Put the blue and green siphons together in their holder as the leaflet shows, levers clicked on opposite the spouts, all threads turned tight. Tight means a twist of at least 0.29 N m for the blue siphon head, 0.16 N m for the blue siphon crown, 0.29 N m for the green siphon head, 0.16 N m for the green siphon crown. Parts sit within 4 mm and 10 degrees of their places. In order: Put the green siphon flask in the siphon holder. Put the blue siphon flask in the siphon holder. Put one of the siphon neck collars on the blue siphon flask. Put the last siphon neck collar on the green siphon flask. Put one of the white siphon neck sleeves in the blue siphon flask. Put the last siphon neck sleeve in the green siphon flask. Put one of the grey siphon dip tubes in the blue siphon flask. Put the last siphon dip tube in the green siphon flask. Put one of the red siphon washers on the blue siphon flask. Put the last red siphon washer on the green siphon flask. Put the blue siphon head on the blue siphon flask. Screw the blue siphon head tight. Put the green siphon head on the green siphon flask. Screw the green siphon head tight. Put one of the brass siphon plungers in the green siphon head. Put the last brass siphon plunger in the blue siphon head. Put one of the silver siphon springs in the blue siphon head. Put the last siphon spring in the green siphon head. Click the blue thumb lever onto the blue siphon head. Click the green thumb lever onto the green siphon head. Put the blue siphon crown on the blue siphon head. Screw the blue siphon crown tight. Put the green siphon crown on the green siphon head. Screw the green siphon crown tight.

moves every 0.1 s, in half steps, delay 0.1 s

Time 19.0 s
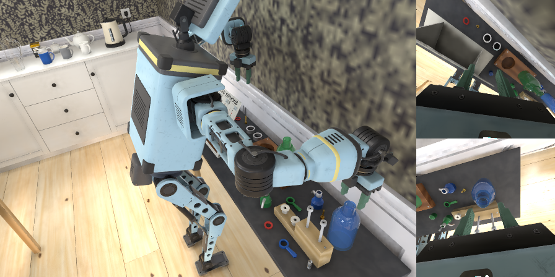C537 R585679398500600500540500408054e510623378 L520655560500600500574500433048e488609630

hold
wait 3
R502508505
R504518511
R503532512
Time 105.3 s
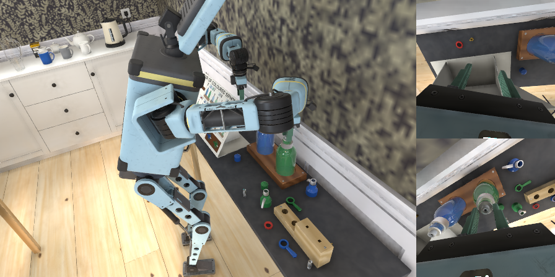C537 R555682484500600501515501401032e528606414 L517682570500600500509500400061e483619639

Re500492502 Le503462494
Le503458492
Le501454492
Le501458492
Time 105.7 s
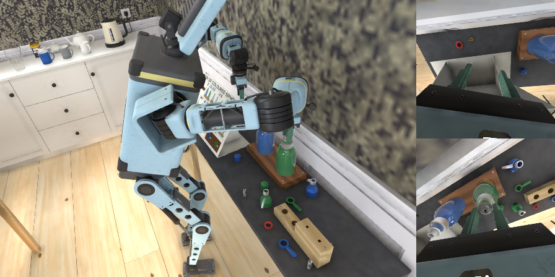C537 R555682484500600501515501401032e528605414 L517683570500600500509500400061e484612638

Le503458488
hold
hold
L500500502e500494498
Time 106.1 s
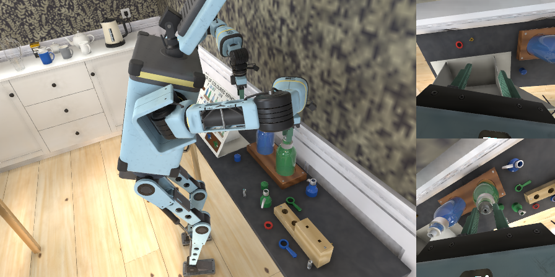C537 R555682484500600501515501401032e528605414 L517682570500600500509500400061e484604636

hold
hold
R500500500 L500502500500498500500
R500486500 L497504508500490500500
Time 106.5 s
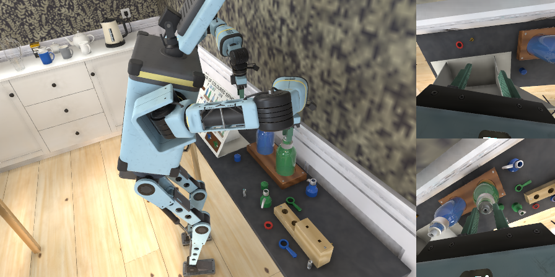C537 R555682484500600501515501401032e528604414 L517682570500600500508500400061e484604636

R500470498 L494510519500476500500
R493456485 L492518537500456502500
R485452468500500500520 L488526553500436502491
R474476443 L486532561500424502500e444542540
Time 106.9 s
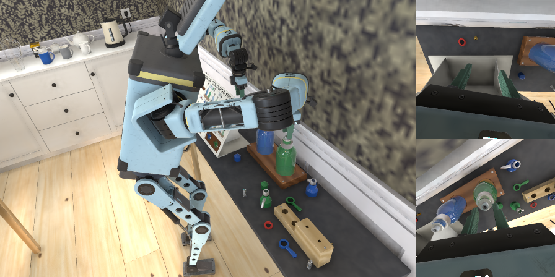C537 R555677483500600501515501401032e526602412 L516685574499600500527500404061e481606639

R464506420 L483534565498420502500
R461530411 L481538562498420502500
R461542409498500500500e452520425 L479544562500420502500e432544531
R461550413e451524431 L478556558500426500500e437546524
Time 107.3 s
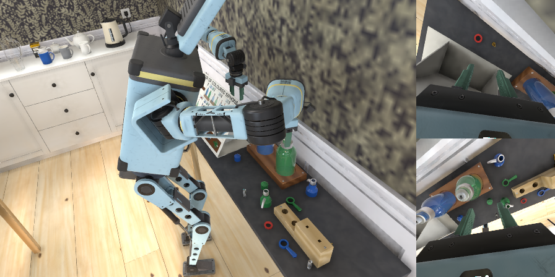C537 R548676467501600502515501401052e518603397 L512692588498600498576500434052e467615647

R463554416e447532432 L478566554502438498500
R462558418e443536434 L486574541504474498500
R462560418e438542437 L497578528504512498500
R466560420e436552443 L510572515504536498500e523522494
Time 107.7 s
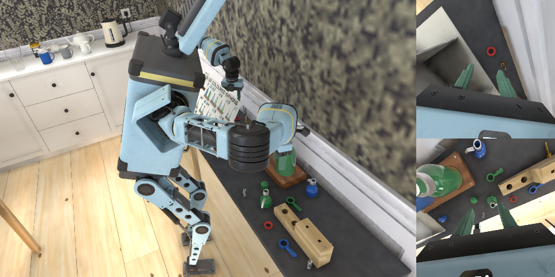C537 R540688449501600501515501401052e506610382 L508706599499600498595500470052e458623651

R466564420e433554447 L517566510502544498500e527524491
R466568424e432552455 L516560504500538498500e527524491
R467570426498500500500e437542465 L514552503500526498500e523524490
R469576430e444538474 L508540503500514500500e515522493
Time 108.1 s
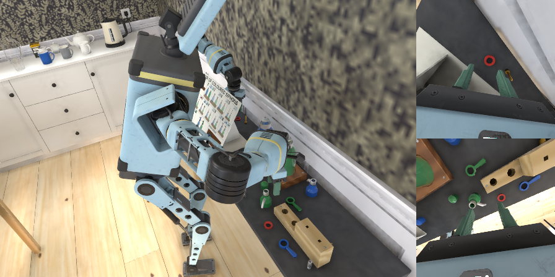C537 R533702432500600501516501401052e492621371 L511720602500600500584500446052e463628649

R472580439498502500500e456532481 L504528500
R478580456 L500518500
R489570473498500500500 L500508500
R495552487
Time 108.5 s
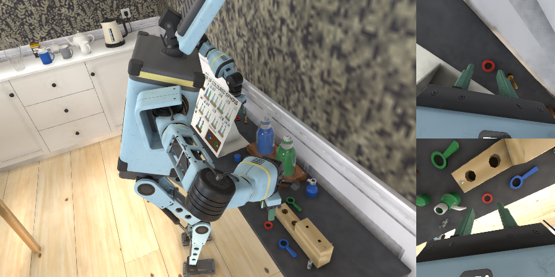C537 R527718419500600500515500401052e483628367 L512727602500600500580500440052e466631648

R498534496
R500518500
R500508502
R500502500
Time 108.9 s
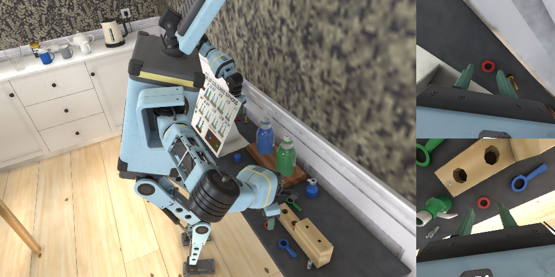C537 R527727418500600500515500401052e485630368 L512728602500600500580500441052e466631648

hold
hold
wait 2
L504512496
L509526493
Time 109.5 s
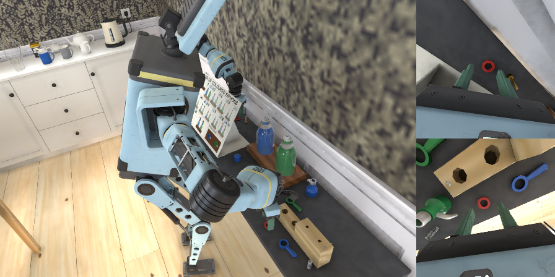C537 R527727418500600500515500401052e485630368 L512728602500600500580500441052e466631648

L509532495
L504526496
L500516500
L500508500
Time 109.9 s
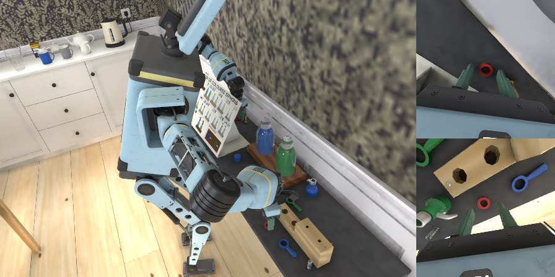C537 R527727418500600500515500401052e485630368 L513733601500600500581500441052e469634646

L500502500502500500500
hold
L500500500
L500500500500500500460
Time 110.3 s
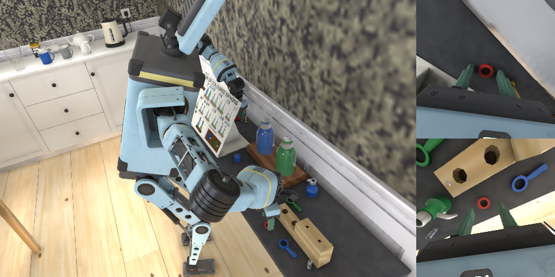C537 R527727418500600500515500401052e485630368 L513734601500600501580500441052e470634646

L500500500500500500460
L500500500500500500460
L500500500500500500468
hold
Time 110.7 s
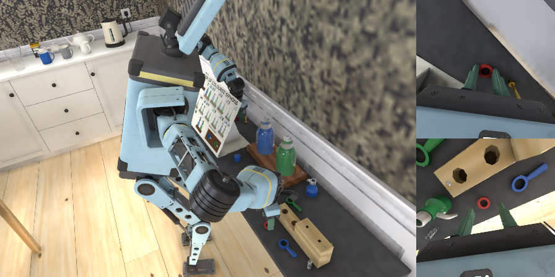C537 R527727418500600500515500401052e485630368 L513734601500600501580500441030e470634646

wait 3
L498486500500498500500
L498470500500496500500
L494456499500490498500
L488448501502482496500
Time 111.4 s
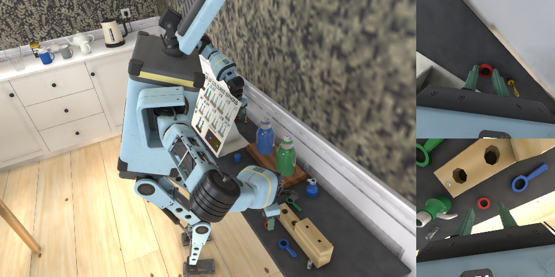C537 R527727418500600500515500401052e485630368 L513731601500600501581500442030e469633646

L486444499502474496500
L488440499502468496500
L488436497504466496500
L493428491504466498500e485476507
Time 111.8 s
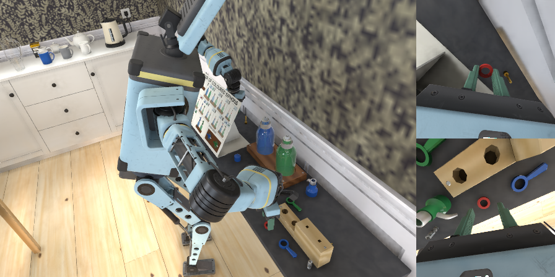C537 R527727418500600500515500401052e485630368 L510719601503600502591498458030e461630649

L504422484502472498500
L514420477502482500500
L524420466
L531420455498502502500
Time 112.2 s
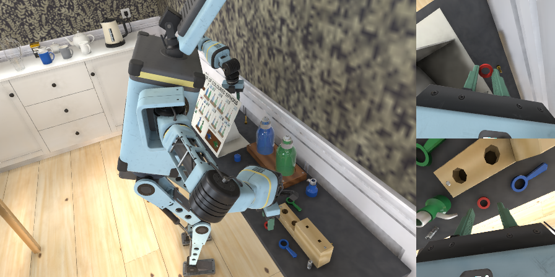C537 R527727418500600500515500401052e485630368 L511703598504600505597498476030e460625650

L536422443498510502500
L537424433498516502500e570460469
Re496504500 L538428424496520502500e576456462
L537432417496520504500
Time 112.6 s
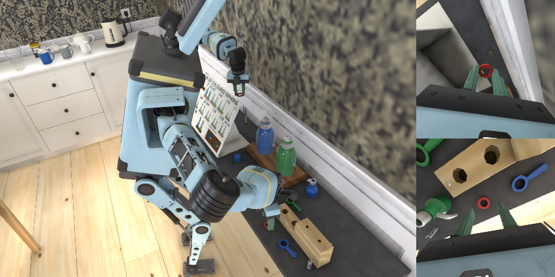C537 R527727418500600500515500401052e485630368 L518686586503600504596498471030e472618645

L533440415498522504500
L531440413498522502500
L530446409498522502500
L530450407498522500500e568464429
